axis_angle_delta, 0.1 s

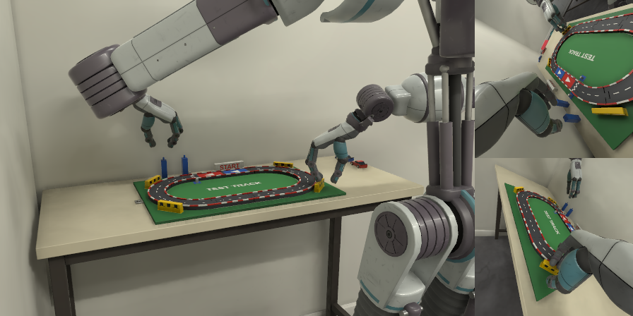R 419 -37 43, 2 2 -100, 69 72 3, 25, tips 21 35 153, 30 79 154, 6 81 154. L 728 390 122, 41 -5 -91, 15 99 1, 36, tips 21 -30 153, 30 -87 154, 6 -87 155. Base. Camera -653 627 418, 91 -33 -25, -34 -94 -1

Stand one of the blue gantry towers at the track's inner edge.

right position: -0.1 -0.2 -0.9; rotation: -0.84 0.54 0.04 1.3; gripper: 2.7; thumb: 0.0 0.0 0.0; index: 0.1 0.5 0.2; middle: 0.0 0.0 0.0
left position: 0.9 -0.2 -0.8; rotation: 0.44 -0.16 -0.88 15.5; gripper: 3.6; thumb: 0.0 -0.1 0.0; index: 0.0 0.0 0.0; middle: 0.1 0.0 0.0
base: 0.0 0.0 0.0
